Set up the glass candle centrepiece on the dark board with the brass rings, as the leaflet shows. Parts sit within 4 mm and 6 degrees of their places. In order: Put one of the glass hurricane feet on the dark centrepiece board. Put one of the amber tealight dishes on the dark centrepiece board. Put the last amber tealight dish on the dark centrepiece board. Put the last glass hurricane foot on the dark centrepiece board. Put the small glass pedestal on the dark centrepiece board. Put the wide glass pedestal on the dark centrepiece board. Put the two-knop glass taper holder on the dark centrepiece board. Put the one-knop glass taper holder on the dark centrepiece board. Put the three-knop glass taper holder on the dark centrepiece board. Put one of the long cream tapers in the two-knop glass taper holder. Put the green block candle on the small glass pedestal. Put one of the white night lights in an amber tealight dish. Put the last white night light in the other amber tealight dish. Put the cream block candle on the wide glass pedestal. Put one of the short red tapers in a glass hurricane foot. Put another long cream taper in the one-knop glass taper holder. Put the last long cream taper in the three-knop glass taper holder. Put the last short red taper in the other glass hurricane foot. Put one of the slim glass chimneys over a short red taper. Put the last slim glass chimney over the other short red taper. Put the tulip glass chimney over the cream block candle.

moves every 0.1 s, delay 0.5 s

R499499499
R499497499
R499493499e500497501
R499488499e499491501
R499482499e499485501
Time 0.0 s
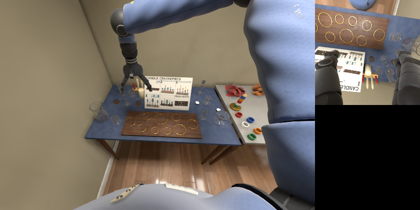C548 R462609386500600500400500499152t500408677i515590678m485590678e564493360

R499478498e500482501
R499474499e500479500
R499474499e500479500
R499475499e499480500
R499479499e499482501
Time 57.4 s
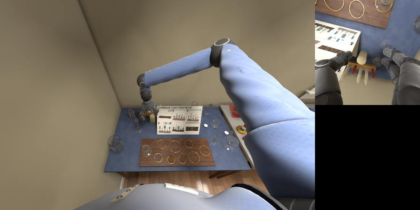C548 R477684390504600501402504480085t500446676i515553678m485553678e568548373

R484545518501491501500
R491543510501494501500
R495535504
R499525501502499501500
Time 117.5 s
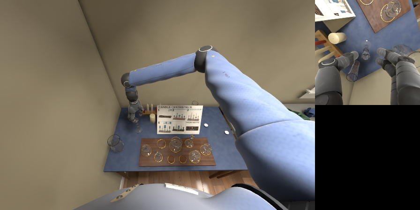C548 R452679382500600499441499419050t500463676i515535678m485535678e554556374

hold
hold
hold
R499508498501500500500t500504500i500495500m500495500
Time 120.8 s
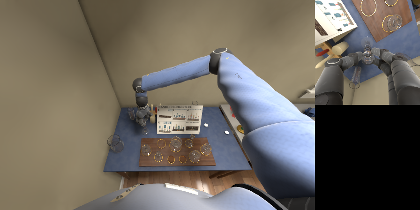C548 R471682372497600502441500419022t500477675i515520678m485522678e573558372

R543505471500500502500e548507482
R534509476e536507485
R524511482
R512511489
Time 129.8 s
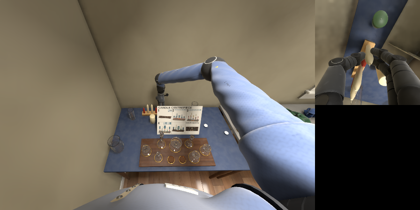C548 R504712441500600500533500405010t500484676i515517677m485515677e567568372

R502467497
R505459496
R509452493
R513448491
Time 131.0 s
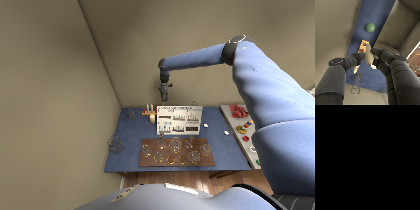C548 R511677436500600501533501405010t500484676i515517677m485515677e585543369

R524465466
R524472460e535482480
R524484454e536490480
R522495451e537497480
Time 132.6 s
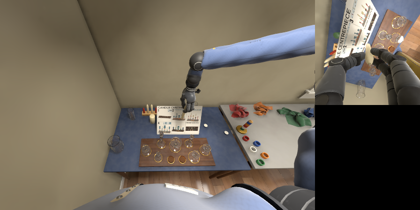C548 R549650376500600500532500405010t500484676i515517677m485515677e640522339

R508516481
R504512489
R501506495
R499503497
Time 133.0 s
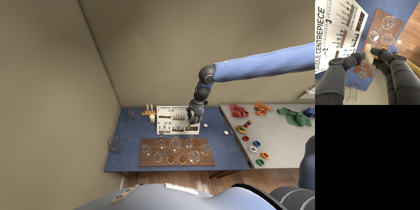C548 R558658357500600500532499405010t500484676i515517677m485515677e651528330

R499501498
hold
hold
hold
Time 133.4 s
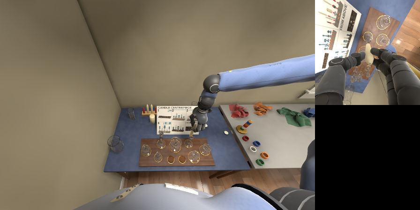C548 R562665349500600499532499405010t500484676i515517677m485515677e656534327

R500500500
R501502501
R504503502
R506503503i500493498m500492497
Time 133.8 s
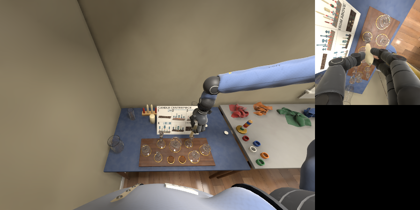C548 R562667348500600499532499405010t500484676i515517677m485515677e656535327

R507502503
R507502503500500499500
R505503502
R502503501
R500504499e502502498
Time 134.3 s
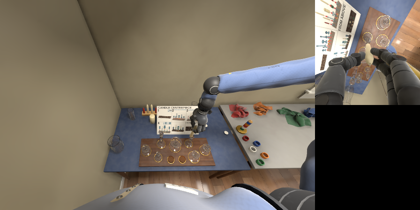C548 R563668349500600498532498405010t500484676i515517677m485515677e657535326

R499506499e500503500
R499509499e501506500
R499511499e501509500
R499511498e501509500
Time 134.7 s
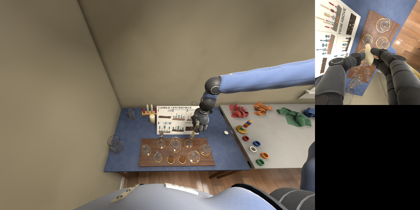C548 R566669351501600498532498405010t500484676i515517678m485515677e658536325

R499509498
R499505499
R499502499
R498500499
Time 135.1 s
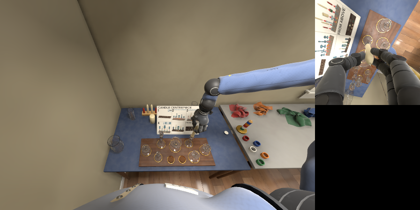C548 R567672351501600498532498405010t500484676i515517678m485515677e657537325

hold
hold
hold
Rt500505498i500497499m500496499
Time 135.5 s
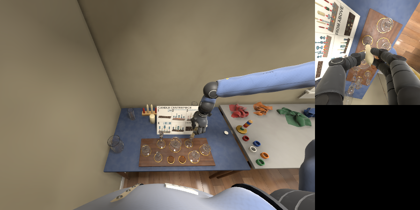C548 R567677351501600498532498405010t500484676i515517678m485515677e657540326

Rt500499500i500499500m500499500
Rt500498500i500502500m500502500
Rt500497500i500503500m500503500
Rt500497500i500504500m500504500
Rt500492500i500508500m500509500
Rt500484500i500515500m500516500
Rt500477500i500522500m500522500
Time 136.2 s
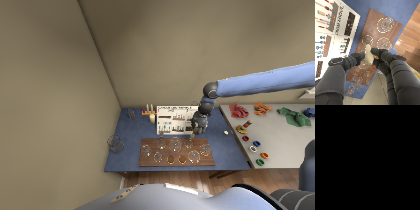C548 R567677351501600498532498405011t500483676i515518678m485516678e657540327

Rt500481500i500518500m500519500
hold
hold
hold
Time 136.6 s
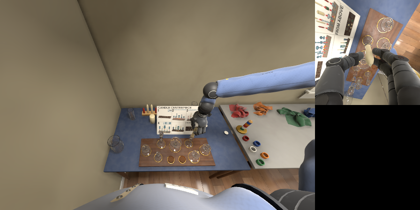C548 R567677351501600498532498405025t500476676i515524678m485523678e657540326

hold
hold
R499495499
R499487499
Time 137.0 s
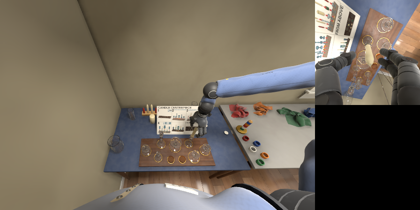C548 R567677351501600498532498405066t500455676i515544678m485543678e657540326

R499477499
R499468499
R496462506500499500500e502478493
R492462520e495476501
R487468535500498500500e488480509
R484479547500496500500e480486518
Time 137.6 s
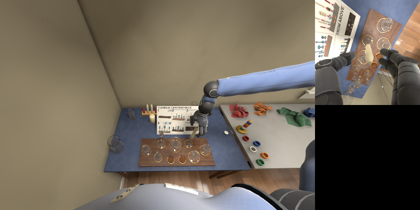C548 R567674351501600498532498405067t500455676i515544678m485544678e657539326

R483489552500494499500e475492524
R482494554500492500500e474496525
R483498553501491500500e474499524
R484500553501490500500e473500524
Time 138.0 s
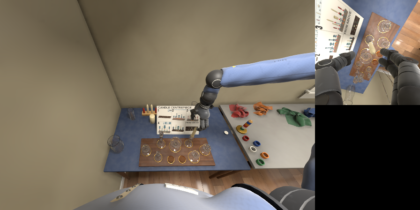C548 R565659357500600499533499406067t500455676i515544678m485544678e657531325

R484504552501489500500e470502525
R484508553502488500500e469505525
R484513552502487500500e468508525
R485516552502486500500e467512525
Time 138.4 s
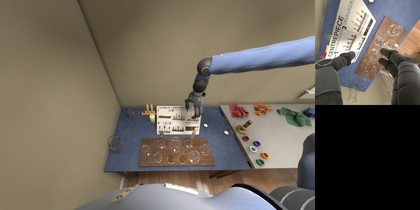C548 R558655378501600498542498409067t500455676i515544678m485544678e647526334

R484518551502486501500e466514524
R484520549502487501500e463515524
R483525544502487500500
R482533538502487500500
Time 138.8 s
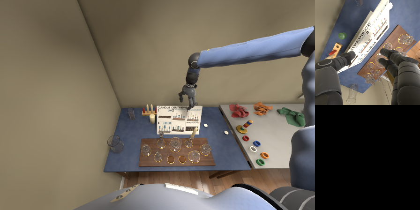C548 R552658401501600498556498417067t500455676i515544678m485544678e634525345

R480541530502487500500
R480546522502488500500
R481550516502489500500
R483552513501491500500
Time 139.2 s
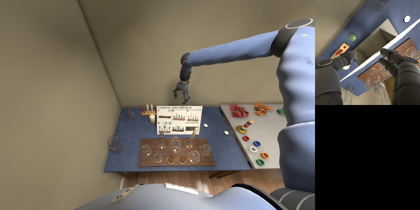C548 R546666423500600499571499430067t500455676i515544678m485544678e619530355

R483553511501492500500e471545510
R485554509502493500500e475551507
R489551505502495500500
R492541503501497500500
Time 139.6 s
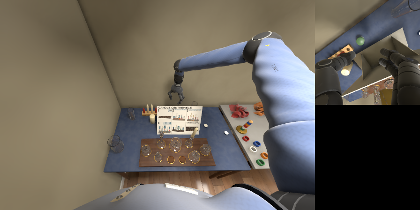C548 R538684435500600499583499444067t500455676i515544678m485544678e603540364

R495534500501498500500
R497522500
R500512499
R499505498
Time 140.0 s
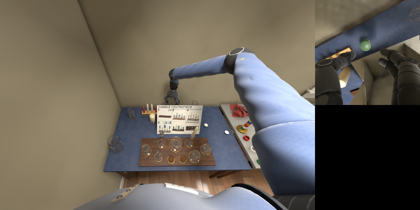C548 R532705440500600499589499454067t500455676i515544678m485544678e591557368

R499501498
hold
R499499499
hold
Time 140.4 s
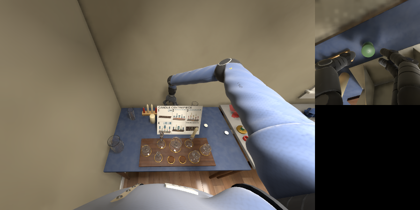C548 R530718441500600500590500456067t500455676i515544678m485544678e584568369

hold
R500508498t500504500i500495500m500495500
R500518498
R499526497t500504500i500495500
R499525499t500504500i500495500m500496500
R499521499t500504500i500495500m500496500
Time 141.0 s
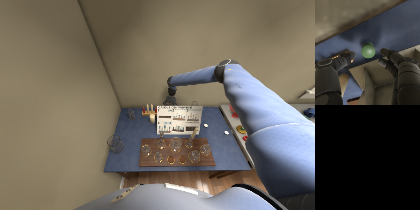C548 R530720441500600500590500456067t500455676i515544678m485544678e584569369

R500513499t500504500i500495500m500496500
R500505499t500504500i500495500m500496500
Rt500504500i500495500m500496500
Rt500504500i500495500m500496500
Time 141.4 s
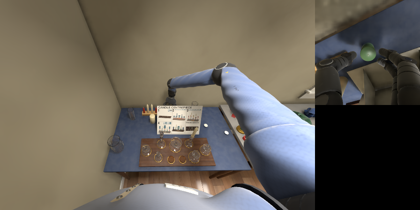C548 R530726441500600500590500456059t500458676i515540678m485540678e582575369

Rt500504500i500495500m500496500
Rt500499500i500501500m500496500
Ri500501500m500500501
Rt500508498i500494498m500496499
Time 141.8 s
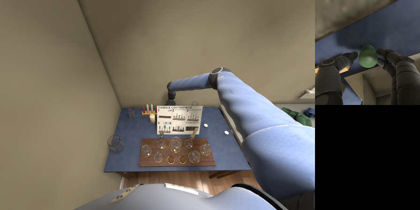C548 R531733441500600500590500456050t500463676i515534678m485536678e580580368

Rt500517496i500487497m500489497
R499498498t500522493i500482495m500484495
R499493498t500520494
R499487499t500520493m500484495
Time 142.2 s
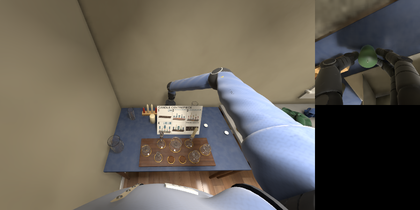C548 R531733441500600500590500456045t500465676i515532678m485532678e580580368

R499476500t500520494m500484496
R500465499i500483495
R501452498
R502445497
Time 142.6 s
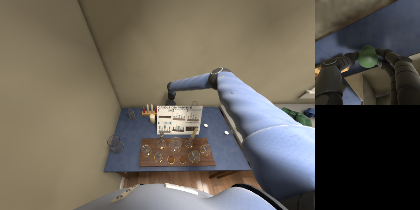C548 R530733441500600500590500456040t500468676i515530678m485531677e580580368

R502441496
R502441495
R502442492
R503442490
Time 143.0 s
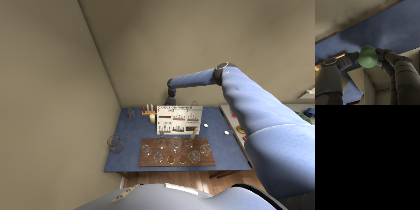C548 R531722441500600501590500456040t500468676i515530678m485530678e583573368

R503443486e516464494
R503444481e517462492
R502447474
R501451468
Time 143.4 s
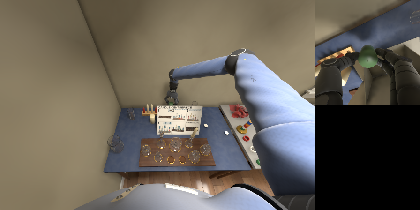C548 R532699439500600501590500456040t500468676i515530678m485530678e592557368

R500457461
R499464455
R499474448
R498481445e524489486
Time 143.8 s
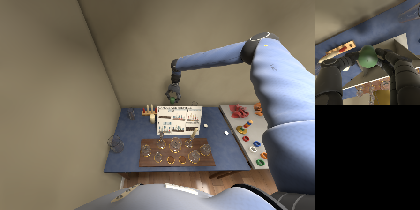C548 R533676433500600501590500456040t500468676i515530678m485530678e601541364

R498492443e521494488
R498499442e518500490
R499508441e519508491
R501512443e517510492
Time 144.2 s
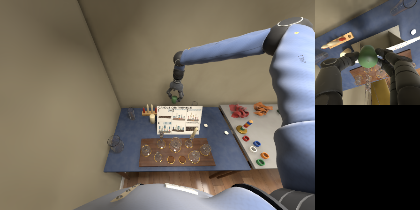C548 R534660416500600502590501456040t500468676i515530678m485530678e612529358

R503516444e515512493
R504517444e516514493
R506519445e516516493
R508520447e515517493
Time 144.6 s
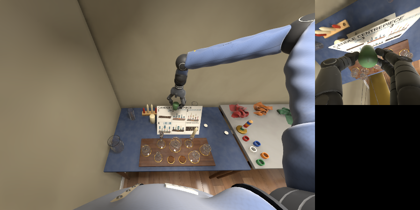C548 R533657393500600502590501456040t500468676i515530678m485530678e621525353

R512522448e518519491
R516521449e522520488
R520520451e525519485
R525520453
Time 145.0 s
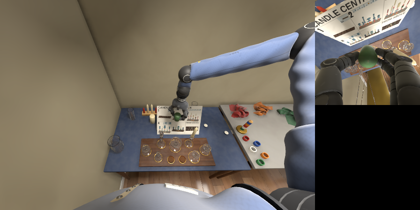C548 R535665370500600501590500456040t500468676i515530678m485530678e628530350

R531519457e539529471
R536518460e547536462
R539519464
R540522468
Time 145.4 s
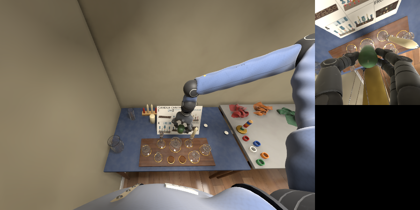C548 R541674349500600501590500456040t500468676i515530678m485530678e634537347

R538528473
R534534479
R525536486
R514533492e518529473
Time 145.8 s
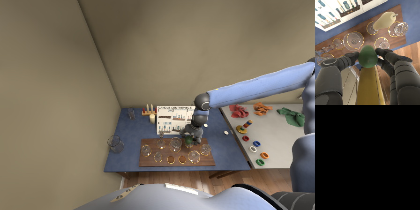C548 R554683332500600501590500456040t500468676i515530678m485530678e648548336

R506525496e511527480
R502517497e508522484
R500508499e507515486
R499504499e507511488
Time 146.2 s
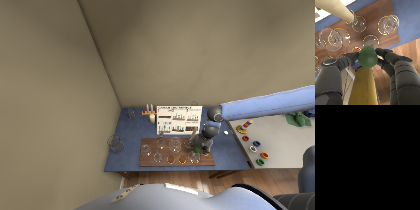C548 R570696322500600500590500456040t500468676i515530678m485530678e664558319

hold
hold
hold
hold
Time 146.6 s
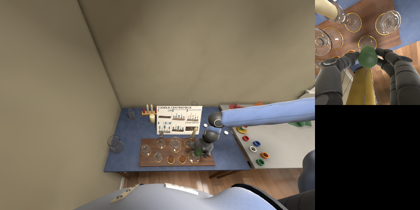C548 R573707320500600500590500456040t500468676i515530678m485530678e667569312

R498500499501500499500
R498502499
R497503499502500499500
R497503499502500499500
R497504499
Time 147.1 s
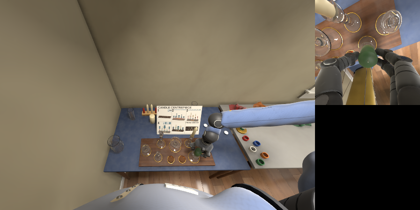C548 R573707321500600500590500456040t500468676i515530678m485530678e668572310

R498505500
R499504499
R500502499
hold
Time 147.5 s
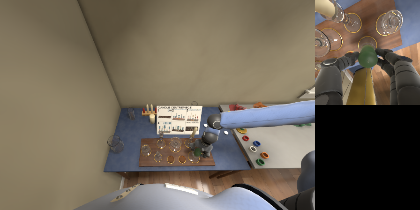C548 R572709321501600502590500456040t500468676i515530678m485530678e668573311

hold
hold
Rt500510497i500491498m500492498
Rt500500501i500499500m500499500
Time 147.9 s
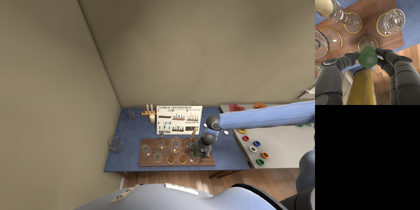C548 R572711321502600503590500456040t500468676i515530678m485530678e667575312

Rt500499500i500501500m500501500
Rt500498500i500503500m500503500
Rt500497499i500504500m500504500
Rt500494500i500507500m500507500
Ri500506500
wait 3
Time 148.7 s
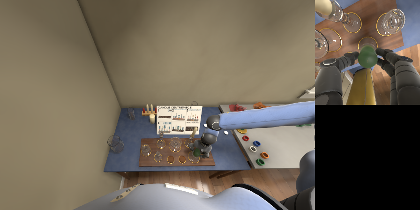C548 R572711321502600503590500456044t500465676i515532678m485532678e667575312

hold
hold
R498493499
R498483499
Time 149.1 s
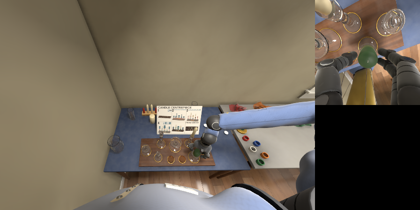C548 R572711321502600503590500456057t500460676i515539678m485539678e667575312

R499474499
R499468499
R499470498e504482496
R499478499
R499487500
R499494499
hold
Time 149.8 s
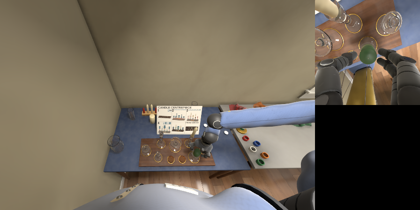C548 R572705321501600503590500456057t500460676i515539678m485539678e668572311

hold
Ri500501500
Rt500492503i500508502m500507502
Rt500479505i500520503m500523504
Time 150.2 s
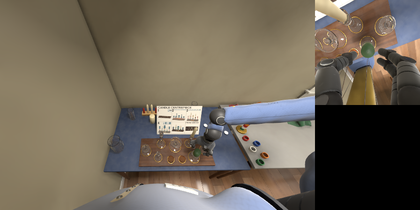C548 R572696321501600503590500456057t500460676i515539678m485539678e669566311

Rt500460502i500538502m500540502
Rt500459498i500538499m500540498
Rt500471496m500525497
Ri500516497m500514497
Rt500495498
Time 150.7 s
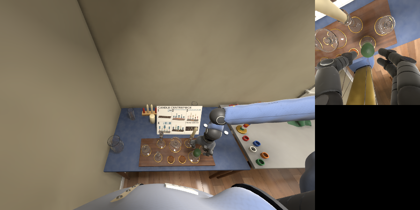C548 R572696321502600503590500456061t500458677i515541678m485541678e669566311

hold
R499498499t500503500i500496500m500496500
R501492500t500512500i500488500m500488500
R505485502t500512500
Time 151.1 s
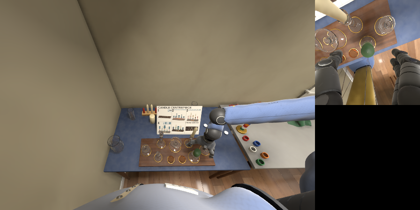C548 R572696321502600503590500456148t500412678i515582680m485584680e669566311

R513478505500501500500t500510499i500490499m500490499
R521473507500502500500t500507499i500490499m500490499
R530468511500504499500t500506500i500489500m500489500
R535466514500506499500t500506500i500488500m500488500
